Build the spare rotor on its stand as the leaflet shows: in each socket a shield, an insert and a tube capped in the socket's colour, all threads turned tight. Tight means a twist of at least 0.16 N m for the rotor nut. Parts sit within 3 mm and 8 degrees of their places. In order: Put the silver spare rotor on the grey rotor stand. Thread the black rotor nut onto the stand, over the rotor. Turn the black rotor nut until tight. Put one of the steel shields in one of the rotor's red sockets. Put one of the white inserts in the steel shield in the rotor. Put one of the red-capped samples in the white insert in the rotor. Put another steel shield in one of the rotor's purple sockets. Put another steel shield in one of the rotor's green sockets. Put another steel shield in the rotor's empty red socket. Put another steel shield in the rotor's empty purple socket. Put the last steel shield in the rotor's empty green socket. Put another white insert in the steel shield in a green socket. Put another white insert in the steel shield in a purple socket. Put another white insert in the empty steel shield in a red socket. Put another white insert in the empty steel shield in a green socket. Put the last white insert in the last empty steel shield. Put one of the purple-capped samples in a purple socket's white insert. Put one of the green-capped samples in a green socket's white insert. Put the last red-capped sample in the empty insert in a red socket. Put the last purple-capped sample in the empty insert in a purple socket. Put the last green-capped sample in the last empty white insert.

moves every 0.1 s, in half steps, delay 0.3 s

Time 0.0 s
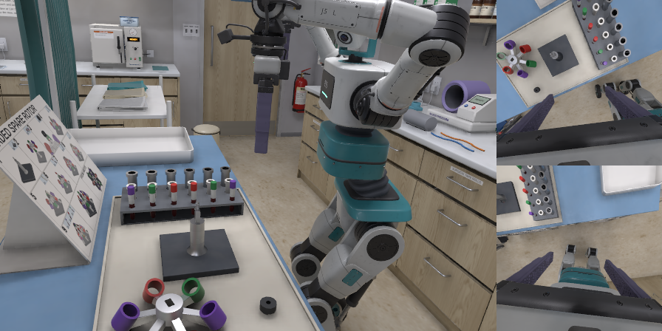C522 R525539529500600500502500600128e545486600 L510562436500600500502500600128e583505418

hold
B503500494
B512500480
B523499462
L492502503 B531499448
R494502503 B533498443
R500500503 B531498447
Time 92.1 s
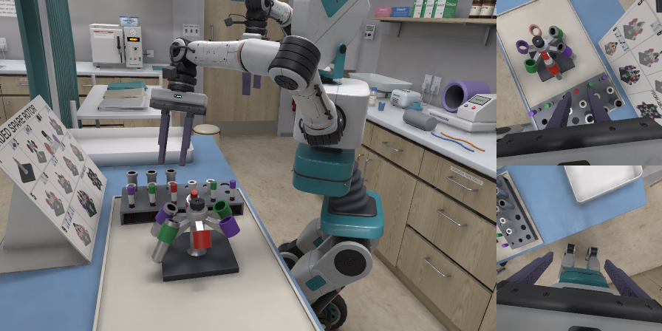C522 R505556549500600500525500597128e541503613 L457587462495596471400494498039e519519438

L494546529509482496500
L498550511507490497500
L498544503503496499500
L498526499
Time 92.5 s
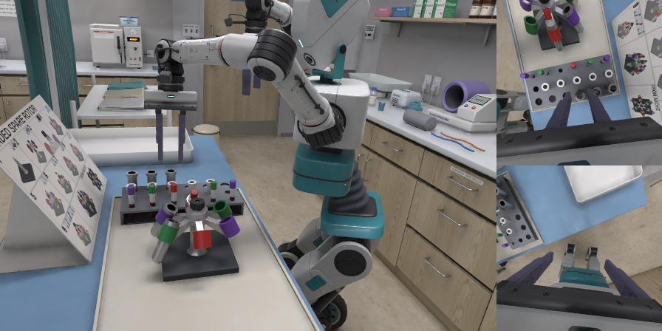C522 R505556549500600500525500597128e541503613 L454595477504598482403500475039e511520445

L501510498
hold
hold
L500500500500500500461
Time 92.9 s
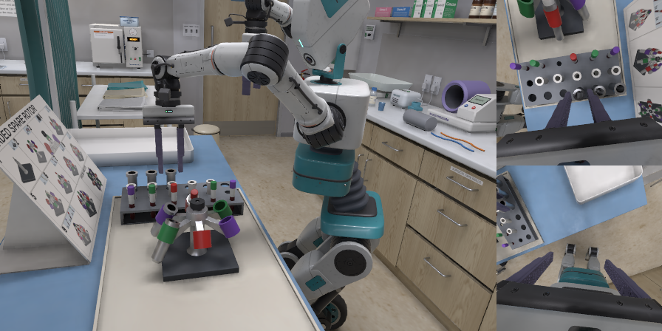C522 R505556549500600500525500597128e541503613 L453601477505598483404500473039e510522445

hold
hold
hold
hold
hold
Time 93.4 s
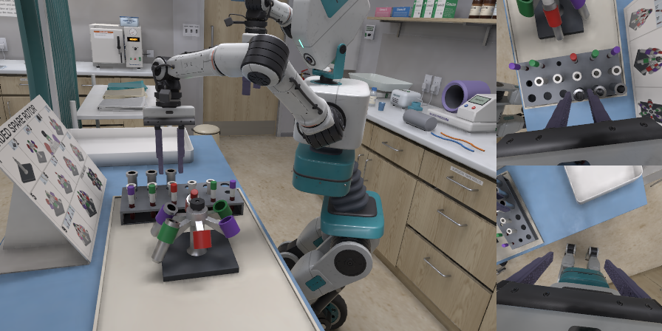C522 R505556549500600500525500597128e541503613 L454601477505598483404500473036e510522444

L500498500
L500482500
L499460502
L499432502
L498410499
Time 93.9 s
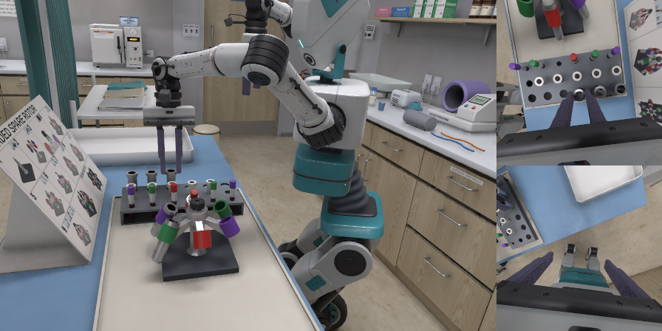C522 R505556549500600500525500597128e541503613 L454600477505598483404500473029e510521445

L505400489497500501500
L512402474494500498500
L520420449488500497500
L532444423482500495500
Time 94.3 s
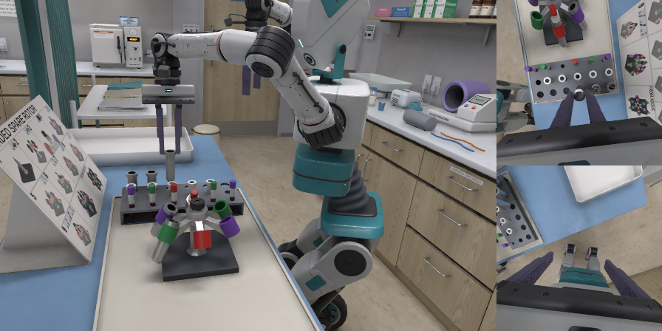C522 R505556549500600500525500597128e541503613 L454579475505598482404500473029e514516447

L538468406480500494500
L542488399478500493500e532512461
L542498396476500492500e533512462
L541498398476500492500e541500476
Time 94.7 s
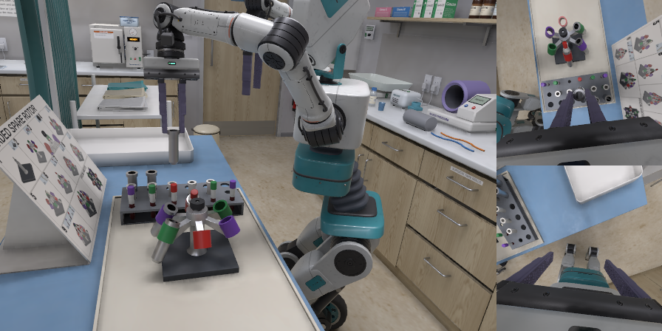C522 R505556549500600500525500597128e541503613 L460568461507596472404499474029e521513444

L542498399475500494500e550488489
L543498397475500494500e551490487
L541498398476500492500e546498484
L540502400476500492500e543494492
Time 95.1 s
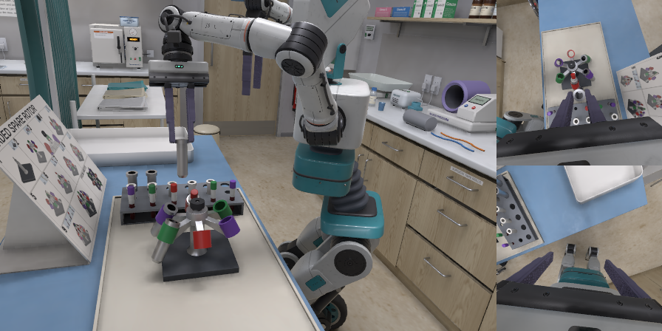C522 R505556549500600500525500597128e541504613 L471568435512588454403499474029e530514438

L534518415480500494500e535498489
L528536437483500497500
L517548459488500497500
L508546476492500497500
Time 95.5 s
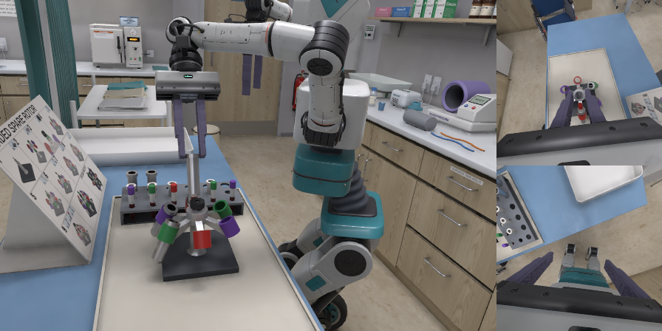C522 R505556549500600500525500597128e541503613 L479570416516579441404500474029e539514434

L504528490
hold
hold
L501504498
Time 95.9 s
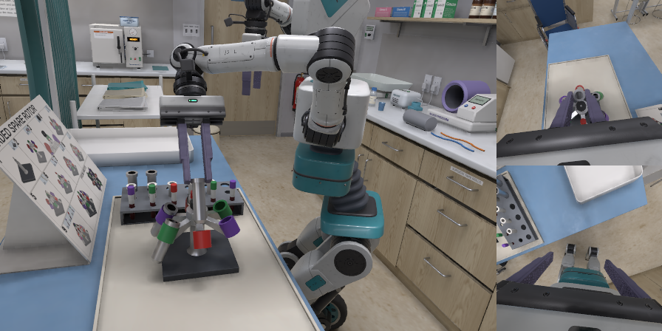C522 R505556549500600500525500597128e541503613 L480578411517576437404500474029e540517431

L502510494499500497500
L504516490
L503522488
L506536480
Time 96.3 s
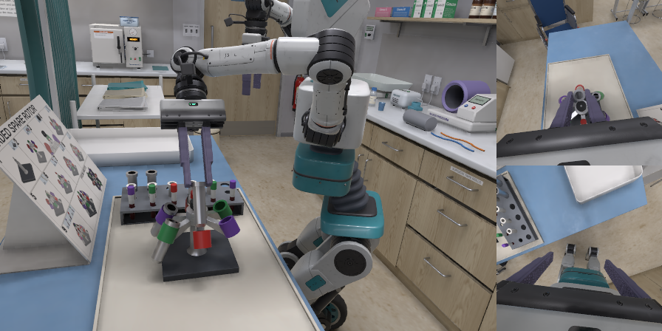C522 R505556549500600500525500597128e541503613 L481580410518576437404501474029e540517431

L507548474
L508552472
L508550472
L508540476
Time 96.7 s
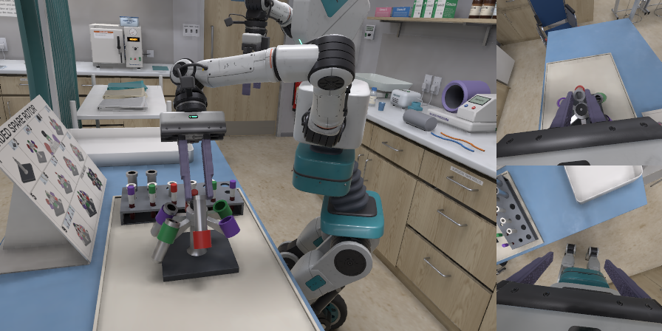C522 R505556549500600500525500597128e541503613 L482587406518576437404501474029e541521428

L505528484
L502514494
hold
hold
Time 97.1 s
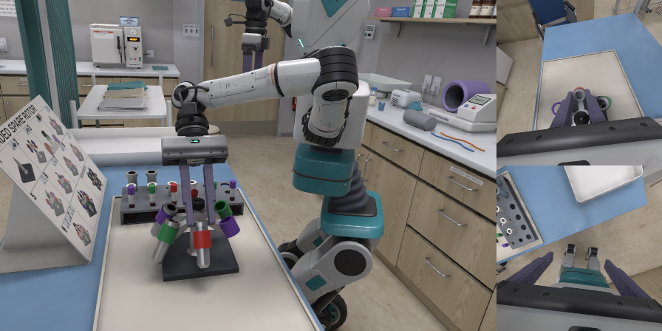C522 R505556549500600500525500597128e541503613 L483596401518576437404501474029e541524425

hold
L501500498500500500511
hold
hold
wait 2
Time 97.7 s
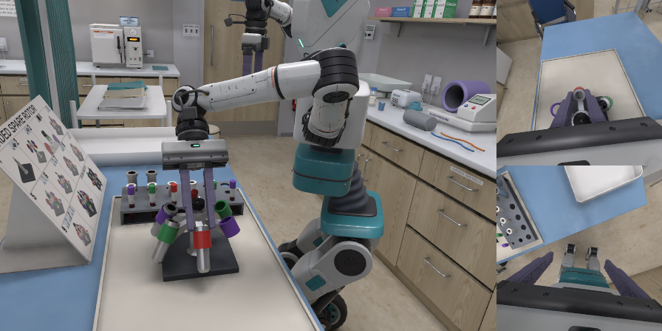C522 R505556549500600500525500597128e541503613 L483597401517576437403501474030e542525425

hold
L498486503
L497464508
L489446521503506499500
L475438543508516498500
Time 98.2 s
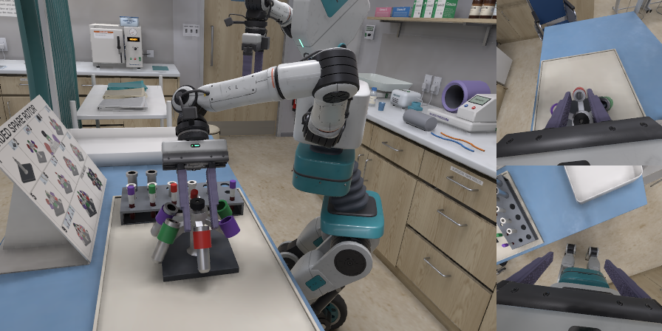C522 R505556549500600500525500597128e541503613 L483595401518576437403501474040e542524425

L464450560512526496500e491480518
L460476567513532494500
L458498570516532493500
L455508571516532493500
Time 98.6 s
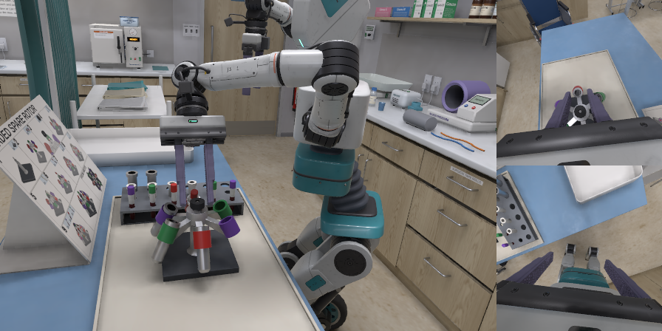C522 R505556549500600500525500597128e541503613 L478584410512579440401503485040e542520428

L455510571516534493500
L457510572518534495500
L458508570518534495500
L456508569518534495500
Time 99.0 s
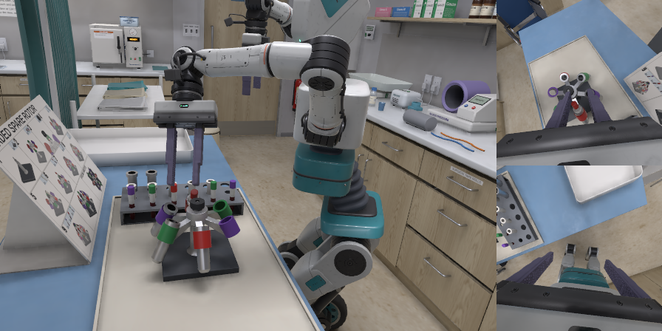C522 R505556549500600500525500597128e541503613 L468584427500586449402509515040e536520430

L457508572517534496500
L457508572517534496500
L458508570516534493500
L460508572516534493500
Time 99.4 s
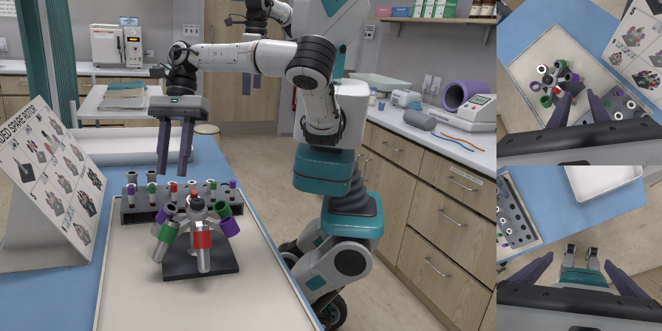C522 R505556549500600500525500597128e541503613 L459586441493591459408510538040e529520432

L459508573518534495500
L460506572517534496500
L461510570517534496500
L462514568517534496500
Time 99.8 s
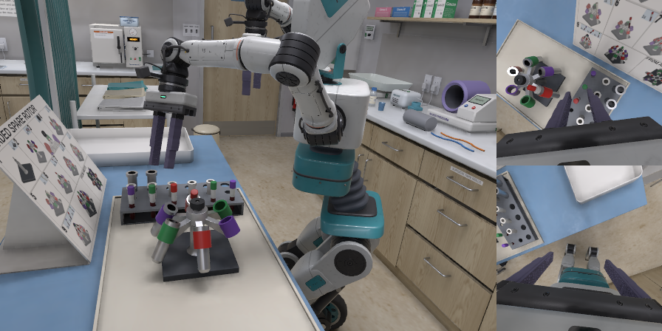C522 R505556549500600500525500597128e541503613 L449588459489596474423508564040e522520437

L470526555515530498500
L483544532512524500500
L491550514506516502500
L497546505
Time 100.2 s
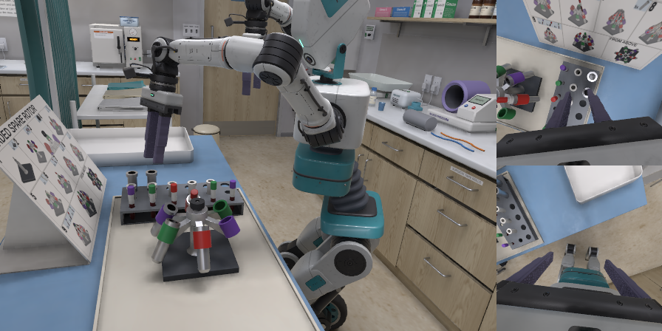C522 R505556549500600500525500597128e541503613 L442591472487598487439503579040e514521440

L500532500
L501514498
hold
L500500500
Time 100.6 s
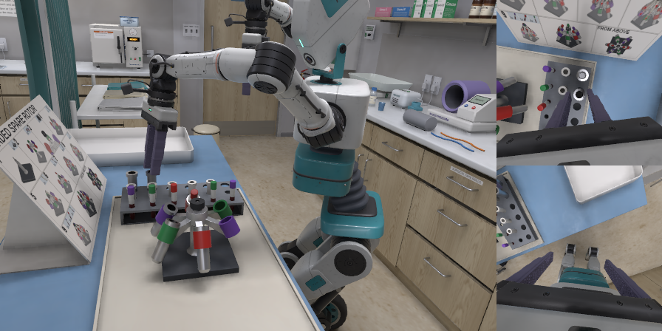C522 R505556549500600500525500597128e541503613 L441601474486599490445500584040e513525438

hold
L500500500500500500460
hold
hold
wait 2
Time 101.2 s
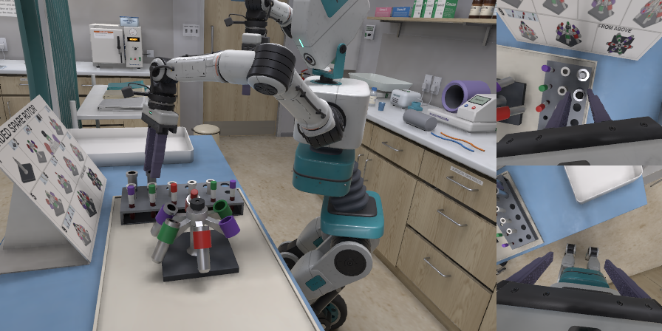C522 R505556549500600500525500597128e541503613 L441601473486599490445500583029e513525438

hold
L500486500
L500464500
L500436500
L502412501
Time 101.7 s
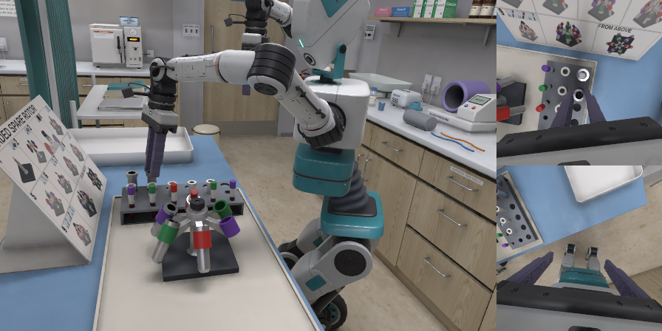C522 R505556549500600500525500597128e541503613 L441599473486599490445500583028e513525438

L506398494501502498500
L516400479499504494500
L529418457499508490500
L546442434498512485500
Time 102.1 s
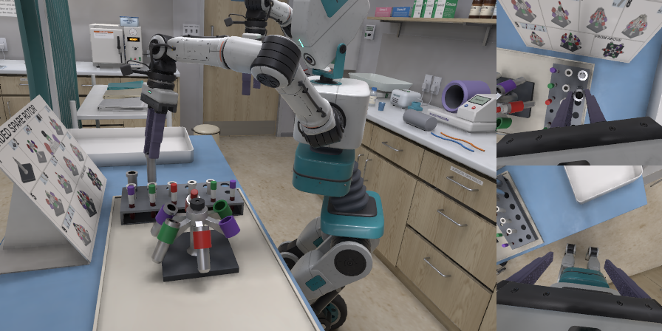C522 R505556549500600500525500597128e541503613 L442579472487599491446500584028e516520440

L558466419498514480500
L563486412498516477500e528512470
L565498411496518476500e533500481
L565500411496518476500e539488491
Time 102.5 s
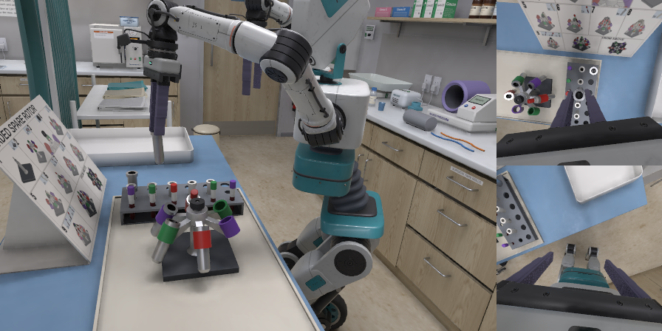C522 R505556549500600500525500597128e541503613 L451568460496600491453506588028e521520437

L565498408496516476500e538480500
L566498407497516475500e535476505
L565500408496518476500e528482504
L564502410496518476500e525488502
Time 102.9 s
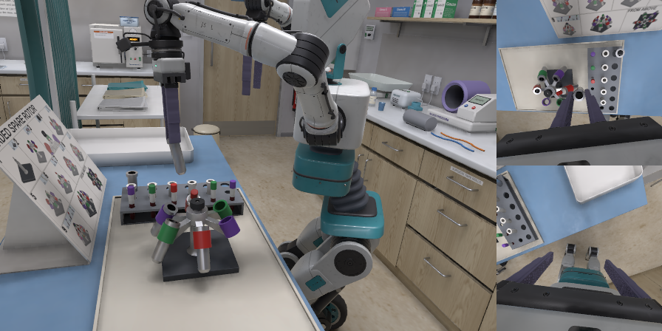C522 R505556549500600500525500597128e541503613 L467568438514598489469514594028e529518434

L558514419497516479500e519492500
L545534436497512482500e514496500
L530546455497508486500e507506493
L517546473498506492500e505512489
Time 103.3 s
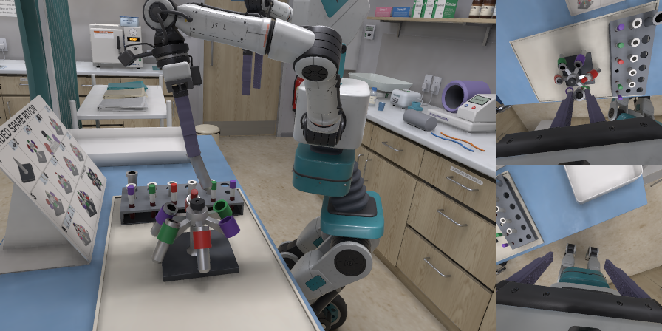C522 R505556549500600500525500597128e541503613 L480570420528595486484519597028e536516434

L509534486500504496500
L505514496
L500502500
hold
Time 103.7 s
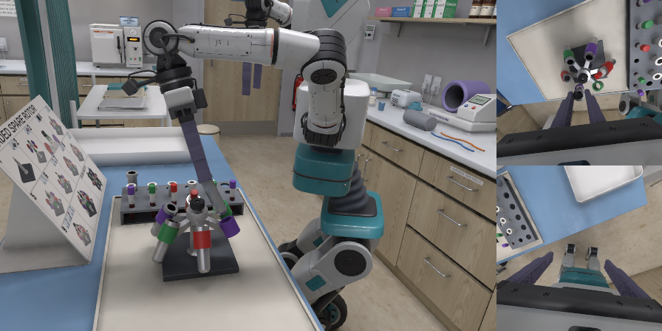C522 R505556549500600500525500597128e541504613 L484578414532593484488520597028e537518432

hold
L502504501497500501500
L504508500
L508514498
L512522496
